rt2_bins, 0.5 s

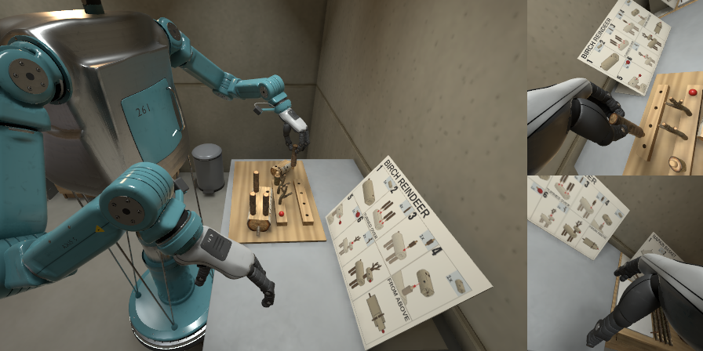R 452 -356 1056, 0 0 -100, 100 0 0, 96, tips 15 -12 123, 24 105 124, 6 106 125. L 488 222 1008, 5 -1 -100, -94 35 -5, 12, tips 15 -34 124, 24 -60 125, 6 -61 125. Base. Camera 550 -574 1460, -17 79 -59, 97 22 1

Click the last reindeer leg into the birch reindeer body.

0 128 128 128 128 128 128 0 128 128 128 128 128 128 128 128 128 77 67 125 129 127 63 255 128 128 128 128 128 128 128 128 128 128 128 128
